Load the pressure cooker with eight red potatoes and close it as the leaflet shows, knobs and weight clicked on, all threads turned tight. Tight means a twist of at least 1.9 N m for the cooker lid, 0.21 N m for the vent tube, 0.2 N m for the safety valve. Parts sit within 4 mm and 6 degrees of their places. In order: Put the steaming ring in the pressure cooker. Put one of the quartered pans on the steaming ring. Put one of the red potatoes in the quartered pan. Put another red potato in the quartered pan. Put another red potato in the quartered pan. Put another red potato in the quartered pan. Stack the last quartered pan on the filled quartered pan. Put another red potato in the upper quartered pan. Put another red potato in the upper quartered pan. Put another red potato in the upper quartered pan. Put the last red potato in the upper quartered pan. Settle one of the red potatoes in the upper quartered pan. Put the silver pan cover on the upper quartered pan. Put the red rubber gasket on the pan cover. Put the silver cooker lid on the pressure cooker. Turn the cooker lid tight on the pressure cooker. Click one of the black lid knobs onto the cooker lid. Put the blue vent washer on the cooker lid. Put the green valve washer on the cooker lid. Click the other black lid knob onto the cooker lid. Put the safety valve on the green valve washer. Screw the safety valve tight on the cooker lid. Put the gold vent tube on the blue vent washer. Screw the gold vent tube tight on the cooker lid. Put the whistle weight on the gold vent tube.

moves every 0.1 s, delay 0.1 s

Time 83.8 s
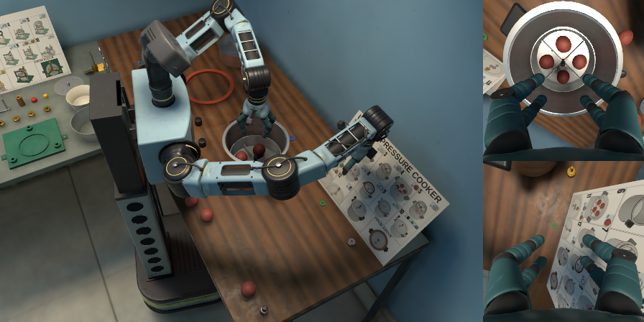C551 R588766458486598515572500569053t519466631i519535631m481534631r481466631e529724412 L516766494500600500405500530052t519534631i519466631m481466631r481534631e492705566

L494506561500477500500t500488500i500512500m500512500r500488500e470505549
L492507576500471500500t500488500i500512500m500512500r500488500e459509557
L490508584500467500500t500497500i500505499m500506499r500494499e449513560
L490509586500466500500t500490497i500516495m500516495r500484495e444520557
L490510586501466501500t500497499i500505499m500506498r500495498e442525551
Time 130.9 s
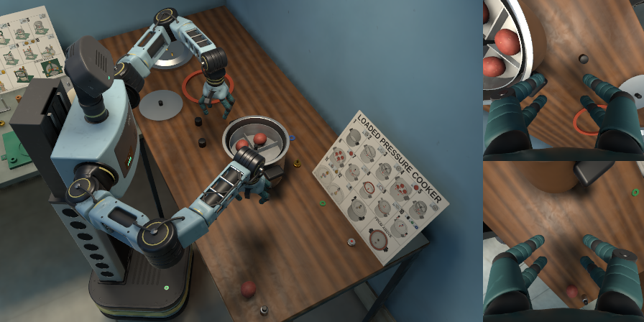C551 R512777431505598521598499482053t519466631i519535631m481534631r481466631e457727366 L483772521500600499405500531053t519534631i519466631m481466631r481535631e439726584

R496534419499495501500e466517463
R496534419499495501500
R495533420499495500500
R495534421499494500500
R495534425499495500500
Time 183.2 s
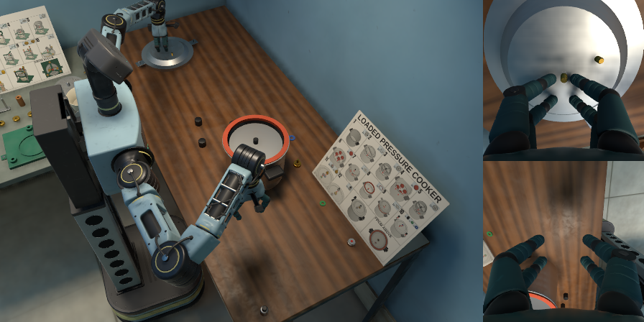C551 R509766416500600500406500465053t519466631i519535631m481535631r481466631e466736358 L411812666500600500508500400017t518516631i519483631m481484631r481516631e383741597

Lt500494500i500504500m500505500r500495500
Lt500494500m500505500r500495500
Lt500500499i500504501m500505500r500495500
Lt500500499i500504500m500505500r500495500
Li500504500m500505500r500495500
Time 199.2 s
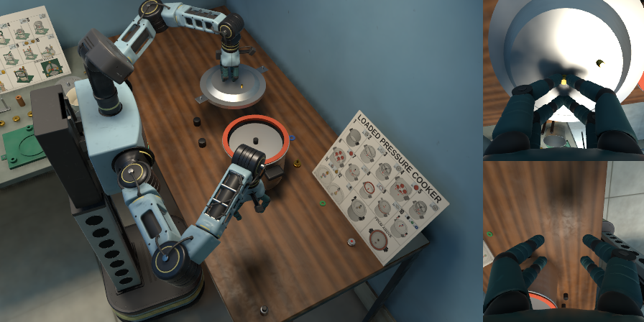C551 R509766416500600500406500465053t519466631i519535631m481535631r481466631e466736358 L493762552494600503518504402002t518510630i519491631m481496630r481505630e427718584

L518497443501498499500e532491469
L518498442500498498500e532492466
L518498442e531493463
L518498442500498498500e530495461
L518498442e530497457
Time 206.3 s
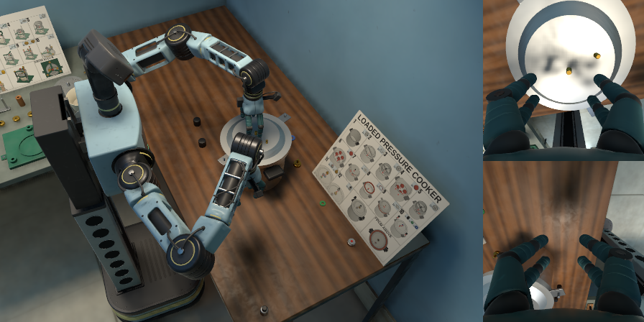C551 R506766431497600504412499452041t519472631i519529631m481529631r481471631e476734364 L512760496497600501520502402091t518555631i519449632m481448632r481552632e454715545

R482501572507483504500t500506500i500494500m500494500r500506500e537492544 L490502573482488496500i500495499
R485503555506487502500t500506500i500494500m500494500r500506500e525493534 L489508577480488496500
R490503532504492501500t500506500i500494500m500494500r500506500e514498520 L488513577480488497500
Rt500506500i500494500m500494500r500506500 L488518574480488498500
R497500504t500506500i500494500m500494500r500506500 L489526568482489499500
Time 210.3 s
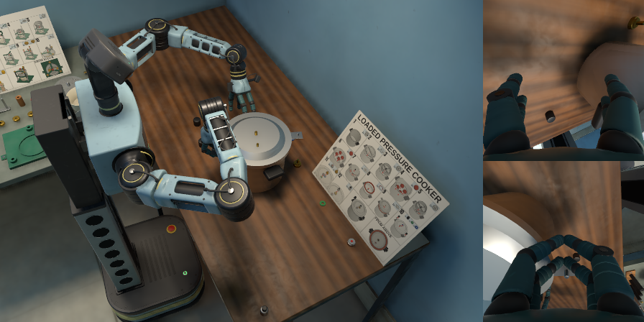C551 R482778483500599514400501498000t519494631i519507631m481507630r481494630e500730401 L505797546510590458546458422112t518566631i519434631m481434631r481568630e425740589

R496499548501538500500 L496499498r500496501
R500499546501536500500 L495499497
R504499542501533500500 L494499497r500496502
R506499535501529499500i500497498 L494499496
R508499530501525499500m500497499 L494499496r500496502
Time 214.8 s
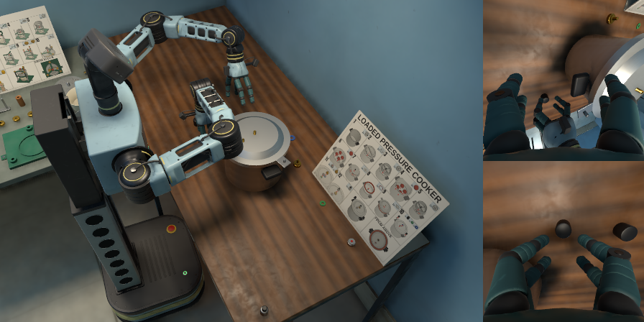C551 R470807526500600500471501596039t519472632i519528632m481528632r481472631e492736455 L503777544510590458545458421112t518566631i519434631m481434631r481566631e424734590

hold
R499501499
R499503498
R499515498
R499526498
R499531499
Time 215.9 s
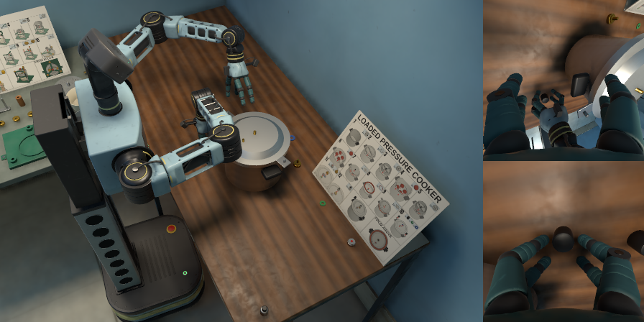C551 R470818526500600500471500596039t519472632i519528632m481528632r481472631e492742456 L503777544510590458545458421112t518566631i519434631m481434631r481566631e424734590

R500500499t500507500i500493500m500493500r500507500
Rt500513500i500487500m500487500r500513500
Rt500513500i500487500m500487500r500513500
Rt500505498i500493498m500493498r500506498
Rt500514493i500477490m500481491r500519491
R499500499t500524487i500463478m500469481r500530481
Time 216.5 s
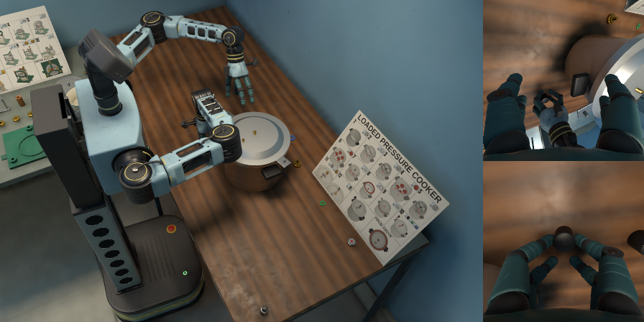C551 R470818526500600500471500596025t519481632i519522633m481516631r481484631e492742456 L503777544510590458545458421112t518566631i519434631m481434631r481566631e424734590

R499497499t500527485i500458473m500467478r500533478
R499485499t500527486i500458473m500476483r500524483
R499471499i500458472m500476483
R499458499e502478496
R500451499e501475497
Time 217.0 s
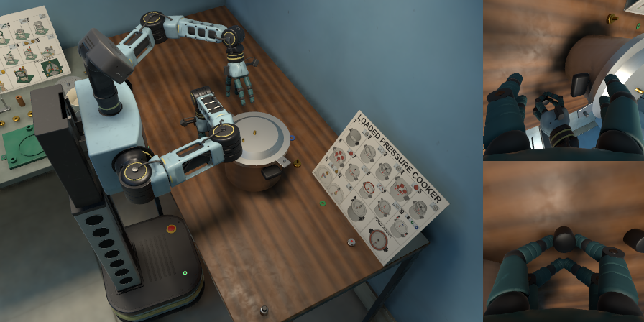C551 R470814526500600500471500596022t519482630i519520631m481505626r481495625e492740455 L503777544510590458545458421112t518566631i519434631m481434631r481566631e424734590

R499448498e501474495
R499447499e500476495
R499447499e499478496
R500447499e498478496
R502446497e497477497
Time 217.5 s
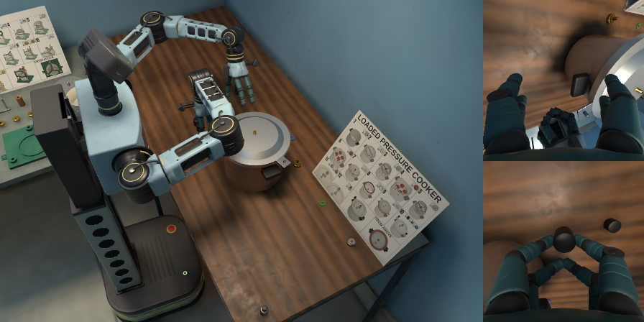C551 R470793526501600500471500596022t519482630i519520631m481505626r481495625e493730453 L503777544510590458545458421112t518566631i519434631m481434631r481566631e424734590

R505447494e498478494
R516450486e503480485
R529454476e508483474
R544463465e514488462
R555472457e516494455
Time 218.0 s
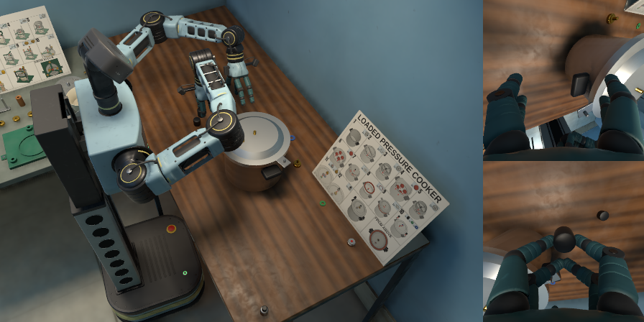C551 R474772523500600500470500596022t519482630i519520631m481505626r481495625e493721448 L503777544510590457544458421112t518566631i519434631m481434631r481566631e424734590

R561480452e516499451
R564485450e513501451
R564487449e510503453
R564490449e507504456
R565493449e505505460
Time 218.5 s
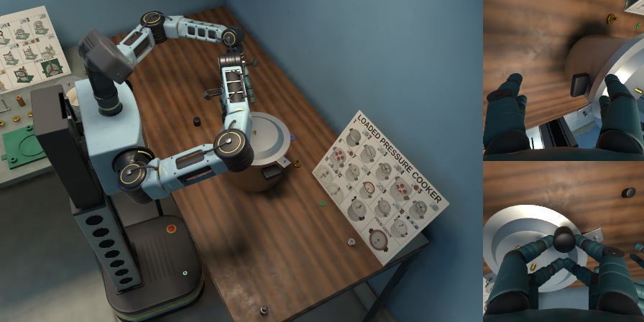C551 R498763504500600501471499596022t519482630i519520631m481505626r481495625e499719428 L503777544510590458545458421112t518566631i519434631m481434631r481566631e424734590

R565497449e503506464
R566502449e502508469
R565506449e501509473
R561509451e501510479
R556510455t500526487i500457471e500508484
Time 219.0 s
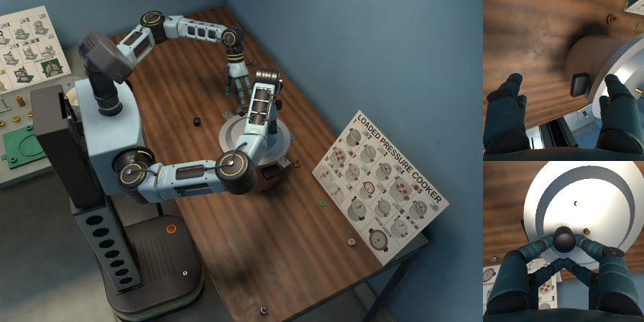C551 R525761484500600501470499596022t519482630i519520631m481505626r481495625e500722412 L503777544510590458545458421112t518566631i519434631m481434631r481566631e424734590

R545510463
R534510472
R520507483
R510505491
hold
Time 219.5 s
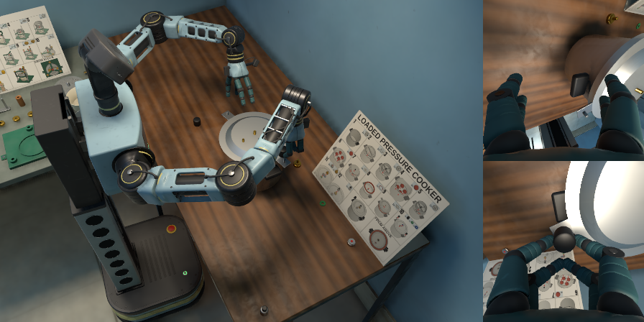C551 R543765469500600500470500596022t519482630i519520631m481505626r481495625e500725407 L503777544510590458545458421112t518566631i519434631m481434631r481566631e424734590

hold
hold
R499504499503500501500
R500509499505501501500
R500513498505500502500
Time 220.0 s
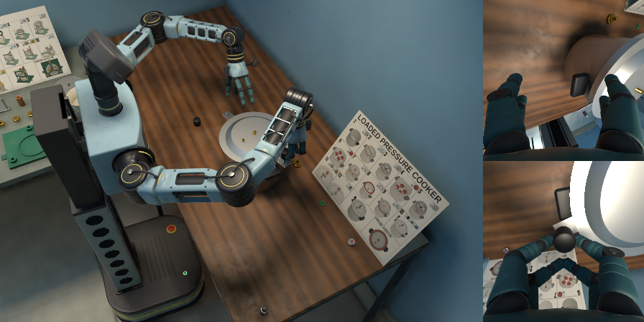C551 R544766469500600501471499596022t519482630i519520631m481505626r481495625e500725407 L503777544510590458545458421112t518566631i519434631m481434631r481566631e424734590

R500514499504500501500
R499514499
R499511500
R499507499
R499504499
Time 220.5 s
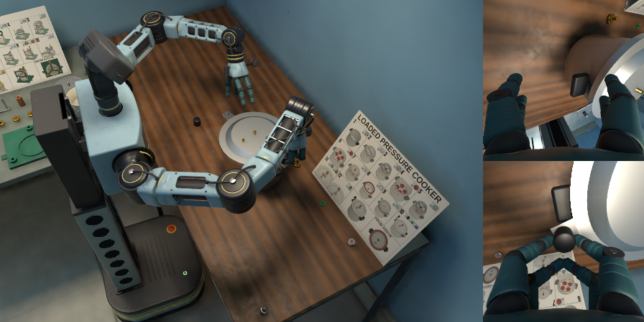C551 R544772469499600506471494595022t519482630i519520631m481505626r481495625e500728404 L503777544510590458545458421112t518566631i519434631m481434631r481566631e424734590

hold
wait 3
R499500500
R499502500t500525488i500457470
R499503500
R499504499
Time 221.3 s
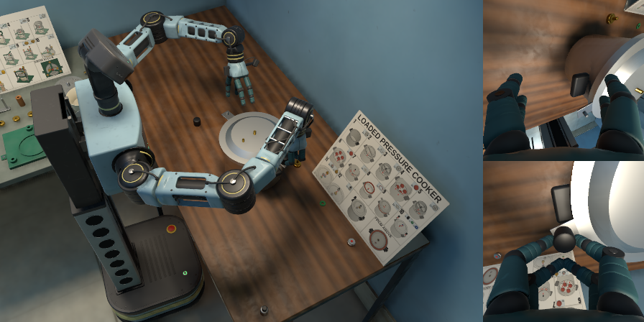C551 R544773469499600506471494595022t519482630i519520631m481505626r481495625e500729404 L503777544510590458545458421112t518566631i519434631m481434631r481566631e424734590

R499505499
R499506499
R499507499
R499509499
R500510499
R500510499
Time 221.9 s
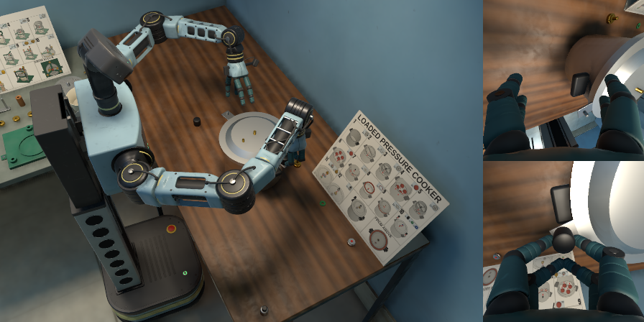C551 R544774469499600506471494595022t519481630i519519631m481505626r481495625e500730404 L503777544510590458545458421112t518566631i519434631m481434631r481566631e424734590

R500510499
Rt500528486i500460474
hold
R500500499
hold
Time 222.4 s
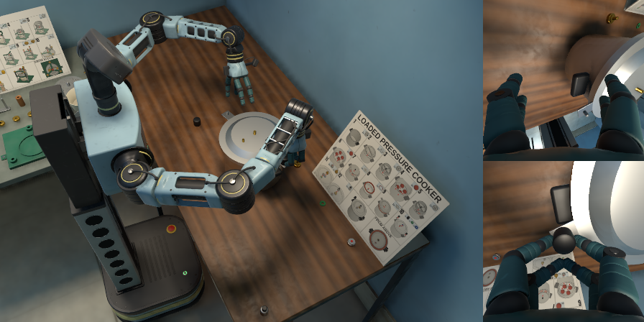C551 R544774469498600506471494595022t519482629i519520630m481505626r481495625e501730404 L502777544510590458544458421112t518566631i519434631m481434631r481566631e424734590

hold
hold
hold
hold
R499500499t500517493i500473487m500485491r500515491
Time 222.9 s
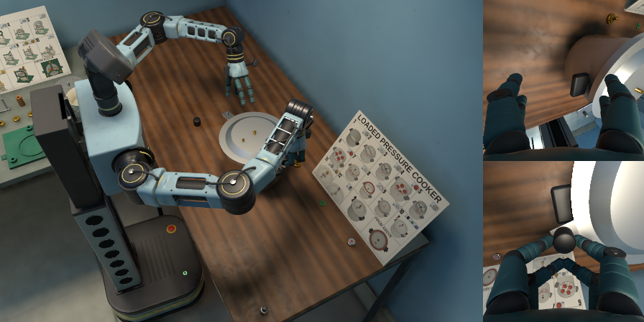C551 R544774469499600506471494595022t519482629i519521630m481505626r481495626e501730404 L503777544510590458545458421112t518566631i519434631m481434631r481566631e424734590

Rt500503499i500495499m500497499r500503499
R499499499t500498500i500502500m500502500r500498500
Rt500496500i500503500m500504500r500496500
Rt500493501i500506500m500511502r500489502
R499497500t500491501i500507500m500515503r500485503
R499488500t500495501i500505500m500515504r500485504
R499478500i500501500m500512503r500489503
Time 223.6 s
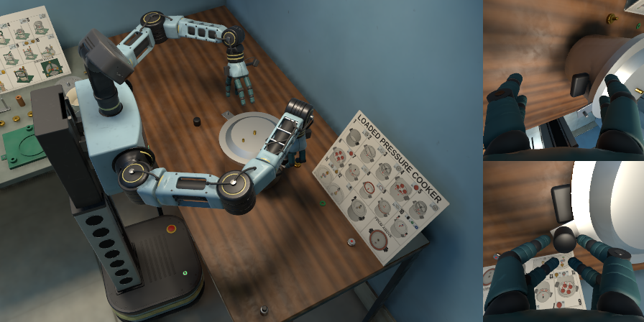C551 R544774469499600506471494595038t519473630i519527631m481517628r481483628e500730404 L503777544510590458545458421112t518566631i519434631m481434631r481566631e424734590

R499471500r500493502
R498471499m500505501r500495501
R498479499
hold
hold
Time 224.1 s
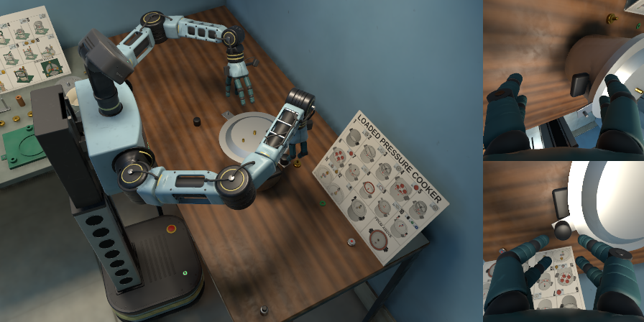C551 R544764469499600506471494595039t519473631i519528631m481527631r481473631e500726405 L503777544510590458545458421112t518566631i519434631m481434631r481566631e424734590

R499499500
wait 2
B502497504
B507489517
B514477534
B522466551
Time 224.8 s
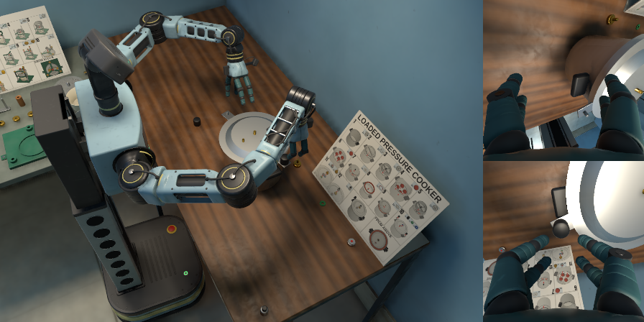C551 R545763471499600506469494595039t519473631i519528631m481527631r481473631e503726406 L502777545511590458546458422112t518566631i519434631m481434631r481566631e423734589

B528458562
R502501497 B531455568
B531455569
B528459564
B523465553
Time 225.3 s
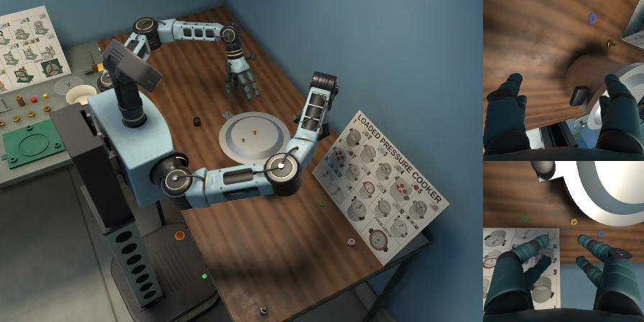C551 R563763488497600505450494586039t519473631i519528631m481527631r481473631e534726417 L505777552519590461562458433112t518566631i519434631m481434631r481566631e418734579

B516476536
B508488518
hold
hold
hold
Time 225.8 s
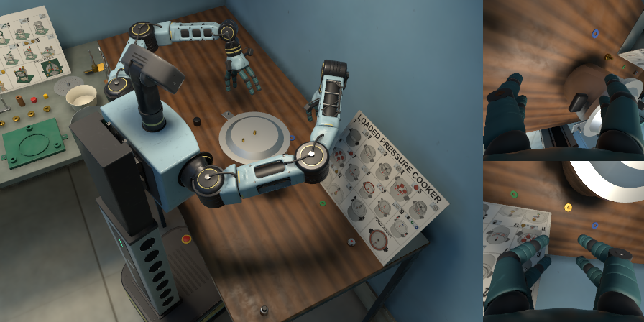C551 R570763500497600505440494580039t519473631i519528631m481527631r481473631e549726425 L505777557524590464569458441112t518566631i519434631m481434631r481566631e415734573

hold
hold
Rt500499501i500501501m500501501r500499501
Rt500491503i500509503m500509503r500491503
Rt500478503i500522503m500522503r500478503
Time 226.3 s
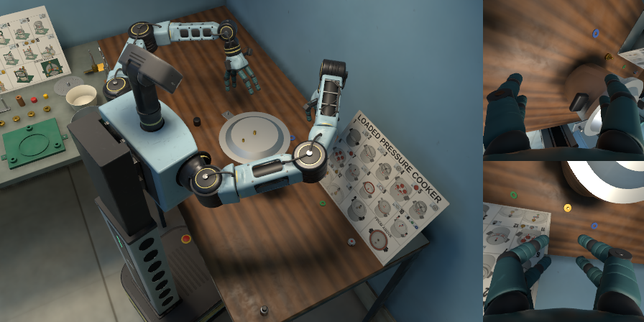C551 R570763500497600505440494580039t519472631i519528631m481527631r481473631e549726426 L505777557524590464569458441112t518566631i519434631m481434631r481566631e415734573

Rt500469501i500532501m500532501r500468501
Rt500471498i500531498m500531498r500469498
hold
Ri500510497
Rt500497499m500504498
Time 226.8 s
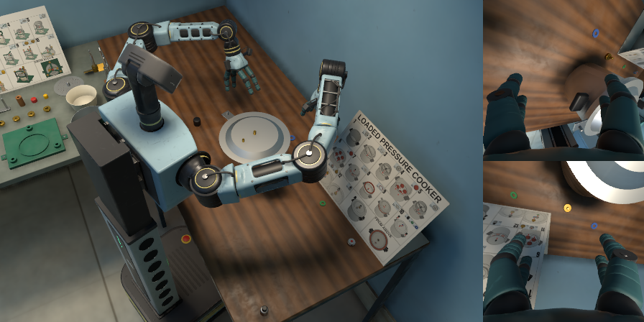C551 R570763500497600505440494580109t519437632i519562633m481562633r481438633e549726425 L505777557524590464569458441112t518566631i519434631m481434631r481566631e415734573

hold
R498500502500503500500t500509500i500491500m500491500r500509500
R495502510499511500500t500512500i500488500m500489500r500511500
R492504521499520500500i500488500m500489500r500510500
R488506532498530500500t500510499i500489499m500490499r500509499
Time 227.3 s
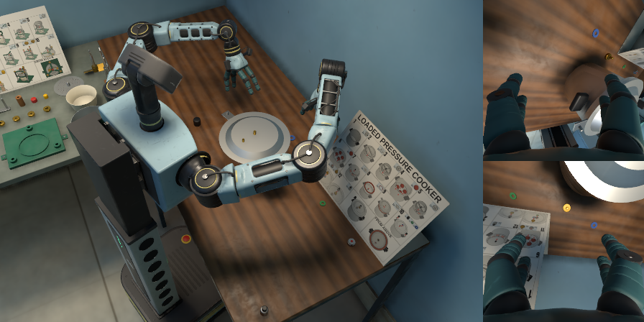C551 R569763501497600505443494582101t519442632i519559632m481559632r481441632e549726426 L505777557524590464569458441112t518566631i519434631m481434631r481566631e415734573

R486508539498537500500t500510499i500489499m500490499r500510499
R484509542498541500500t500511495i500489494m500489497r500510499
R484510543498543499500t500513488i500487488m500488490r500511492
R483512544498543499500t500517483i500483483m500485485r500513487e476500549
R484520542498541499500t500514485i500486485m500485484r500516483
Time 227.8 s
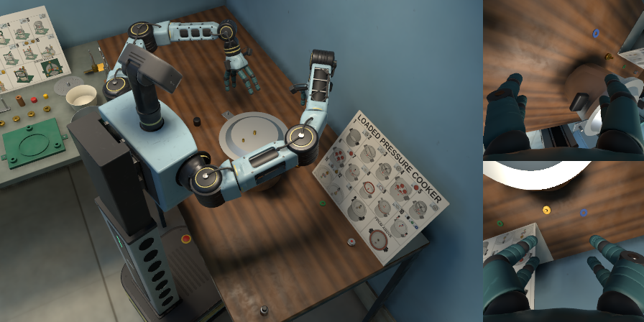C551 R564767516498600502490498599066t519459626i519542627m481543629r481455630e544726442 L505777557524590464569458441112t518566631i519434631m481434631r481566631e415734573

R486537537499536499500t500510490i500489489m500488487r500513486 L499499499
R490555528500528498500t500503496i500496495m500492491r500510489
R494569516t500502497i500498497m500497496r500504495
R497575506501508499500i500499498m500498498r500502497
R499576501t500502499i500497498m500497499r500502499e499533503
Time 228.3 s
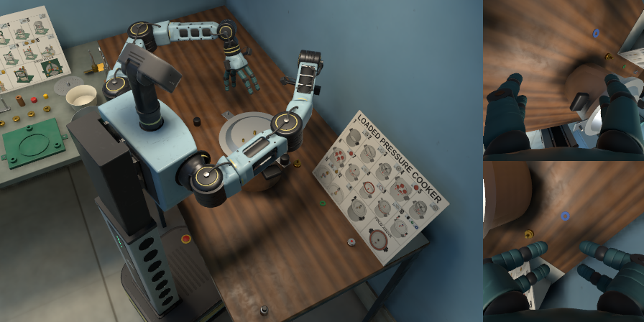C551 R559783531500600499537501593037t518474611i519527611m481526611r481474611e537732457 L505777557524590464569458441112t518566631i519434631m481434631r481566631e415734573

R500570499t500499500i500499499m500500499r500501499e496531504
R500557498t500500501
R500540498t500499500m500501500
R499523498
hold
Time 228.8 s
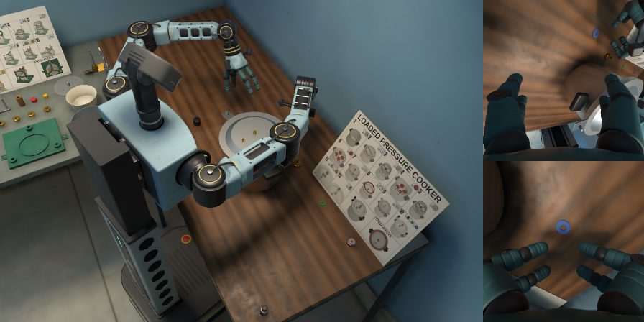C551 R559810531500600500539500592035t519474610i519525610m481526610r481475610e536744459 L505777557524590464569458441112t518566631i519434631m481434631r481566631e415733573

R499502498
hold
hold
R500500498
R500503498
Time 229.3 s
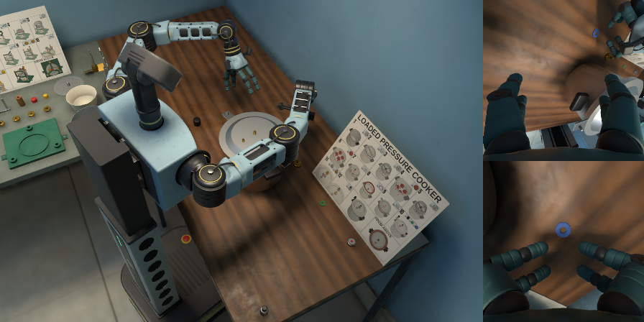C551 R559812531500600500539500592035t519475610i519525610m481526610r481475610e536746459 L505777557524590464569458441112t518566631i519434631m481434631r481566631e415733573

R499515499
R498527499
R497532499
R498529499
R499518499
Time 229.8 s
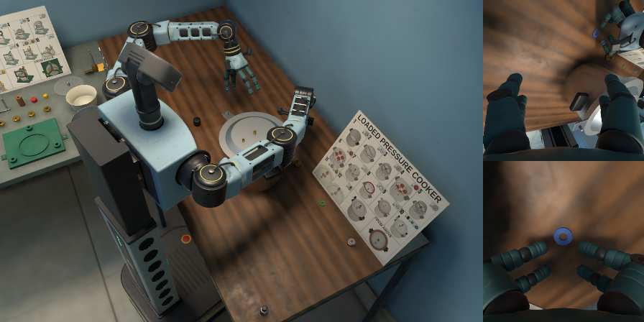C551 R559821531500600500539500592035t519475610i519525610m481526610r481475610e534749460 L505777557524590464569458441112t518566631i519434631m481434631r481566631e415733573

hold
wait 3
R499500498
hold
R498501498
R499501498
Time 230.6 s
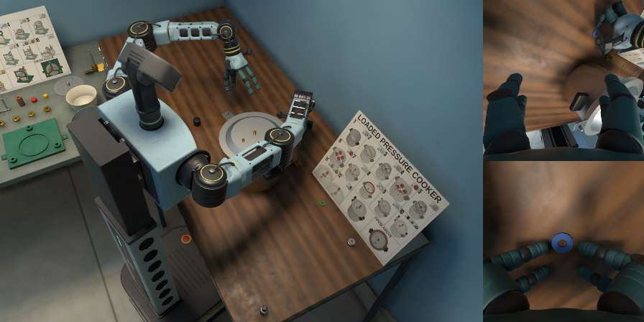C551 R559824532500600500539500592035t519475610i519525610m481526610r481475610e532752461 L505777557524590464569458441112t518566631i519434631m481434631r481566631e415733573

R499502498
R499502498
R499502498
R499502498
R499499498
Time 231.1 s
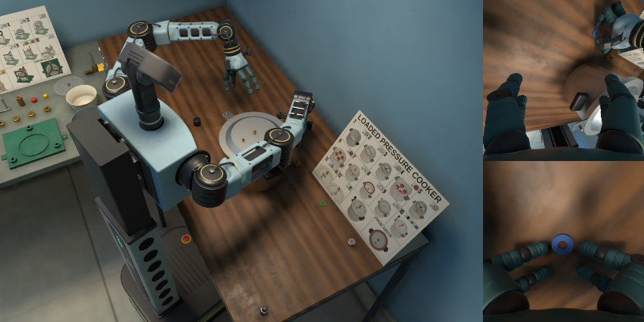C551 R559825532500600500539500592034t519475610i519525610m481526610r481475610e532752461 L505777557524590464569458441112t518566631i519434631m481434631r481566631e415733573

Rr500499500
hold
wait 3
Rt500504499i500496499m500496499r500504499
hold
Rt500505499i500496499r500504499
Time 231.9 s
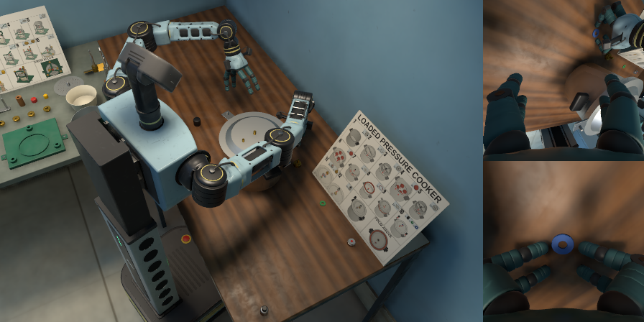C551 R559825532500600500539500592034t519475609i519525610m481525610r481475610e532752461 L505777557524590464569458441112t518566631i519434631m481434631r481566631e415733573

Rt500505500i500495500m500495500r500505500
Rt500505500i500495500m500495500r500505500
Rt500505500i500495500m500495500r500505500
Rt500505500i500495500m500495500r500505500
Rt500505500i500495500m500495500r500505500
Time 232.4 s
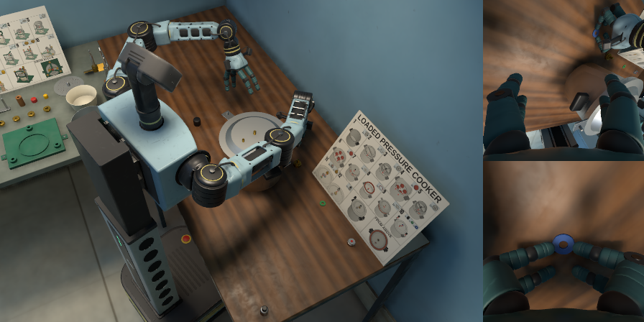C551 R559825532500600500539500592019t519483609i519518609m481518609r481482609e532752461 L505777557524590464569458441112t518566631i519434631m481434631r481566631e415733573

R499500498t500499500i500501500m500495500r500505500
Ri500501500m500495500r500505500
R499502498m500495500r500505500
R499501498m500495500r500505500
Rm500495500r500505500
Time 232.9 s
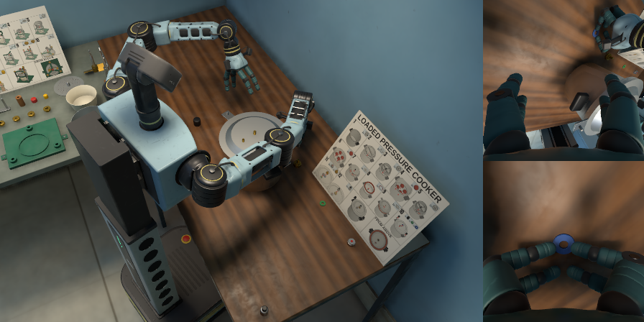C551 R559825532500600500539500592016t519484609i519516608m481511609r481489609e532752461 L505777557524590464569458441112t518566631i519434631m481434631r481566631e415733573

R499500498m500495500r500505500
Rt500501500i500499500m500499499r500501499
Rt500503499i500496499m500497498r500502498
R499501498m500497497r500503497
Ri500496498
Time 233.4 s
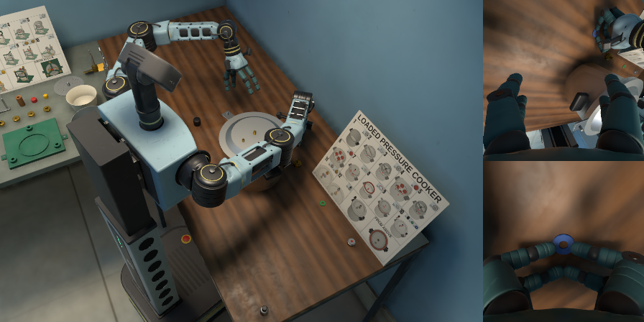C551 R559825532500600500539500592015t519484608i519516608m481507609r481493608e532752461 L505777557524590464569458441112t518566631i519434631m481434631r481566631e415733573

Rt500503498i500495497m500496497r500504497
Rt500504498i500494497r500504497
R499500498m500495497r500505497
Ri500493497m500495497
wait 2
R500496498t500506497i500491495m500493495r500507495
R500492498t500506496i500490494m500493494
R500487498t500507496m500492494r500508494
R499483498i500489493
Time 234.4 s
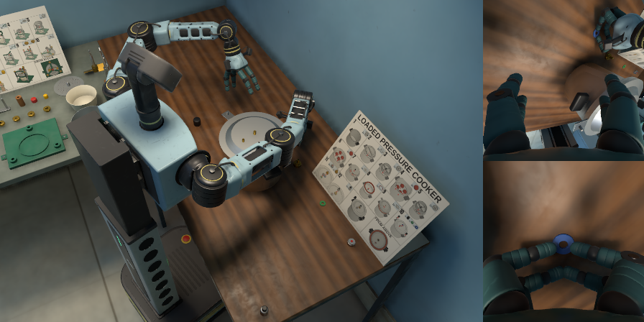C551 R559824532500600500539500592015t519485608i519516609m481506608r481494608e532752461 L505777557524590463569458441112t518566631i519434631m481434631r481566631e415733573

R499476498t500508495i500488492m500491493r500509493
R499469497
R498462497i500487491m500490492r500510492
R498458497t500509494i500486490
R497456497m500489491r500511491
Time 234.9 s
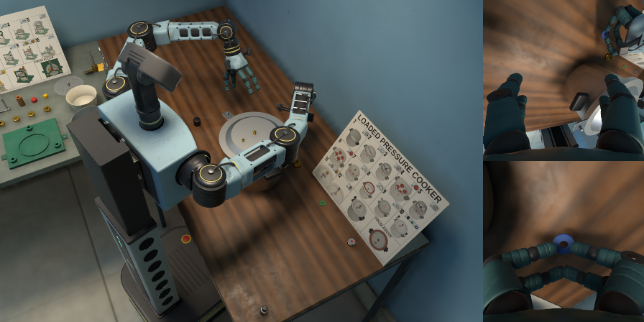C551 R559812531500600501539499592015t519485608i519516609m481505608r481495607e536747458 L505777557524590463569458441112t518566631i519434631m481434631r481566631e415733573

R497455496i500485489
R497455496t500510493i500484488m500488490r500511490e503477498 Le502501500
R497455495
R496455495t500511493i500483487m500487489r500512489
R494455493
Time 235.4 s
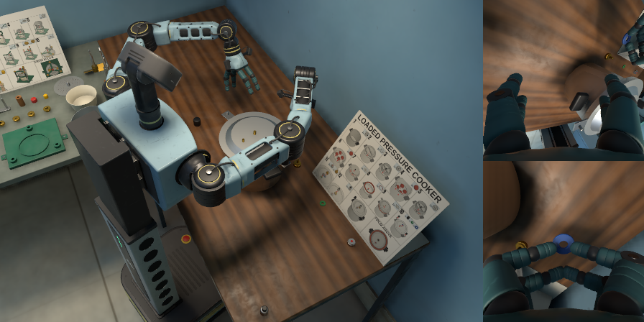C551 R558794530500600501539499592015t519485608i519516609m481505608r481495607e538738456 L505777557524590463569458441112t518566631i519434631m481434631r481566631e415733573

R489456488t500511492i500482486m500486488r500513488
R483458481
R473462471t500512491i500481484m500485486r500514487e514481473
R465466462
R457473454t500513491i500480483r500515486
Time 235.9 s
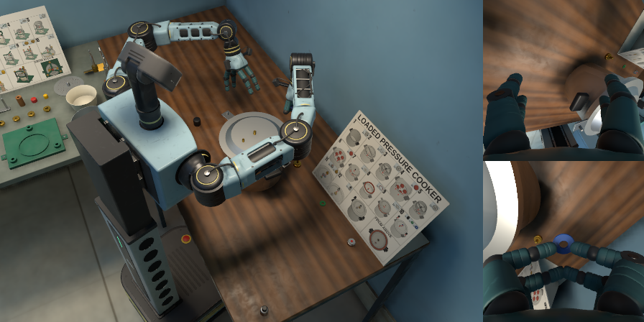C551 R551777524501600501539499592015t519485608i519516609m481505608r481495607e542730449 L505777557524590463569458441112t518566631i519434631m481434631r481566631e415733573

R453478450t500513490i500480482m500484485
R451484449i500479482r500516485
R452487449t500514490i500479481m500484484
R455491453t500514489i500478480m500483483r500517484e507495470
R460493457
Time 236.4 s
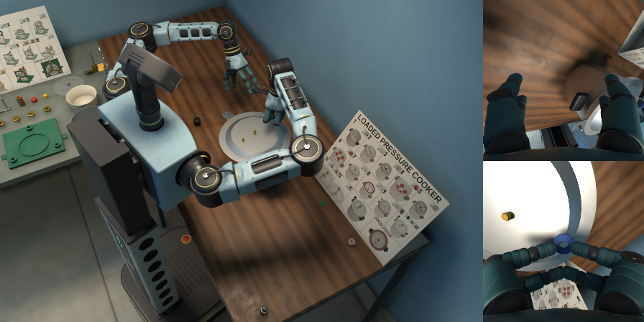C551 R532769505501600502539498592015t519485609i519516609m481505608r481495607e548727432 L505777557524590463569458441112t518566631i519434631m481434631r481566631e415734573

R467497465
R474500473
R484501484
R492501492499501501500
hold
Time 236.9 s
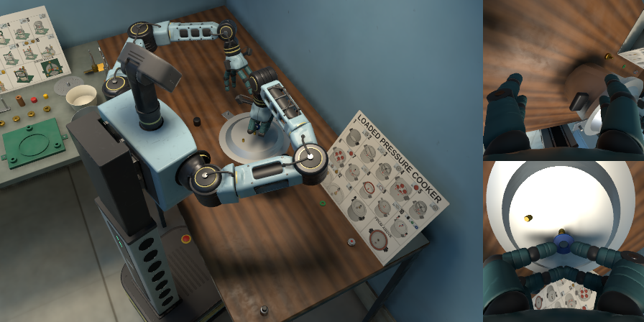C551 R521768493501600501539499592015t519485608i519516609m481505608r481495607e550725423 L505777557524590463569458441112t518566631i519434631m481434631r481566631e415734573

hold
hold
R497508499
R496515500502500500500
R497518500
R499516500
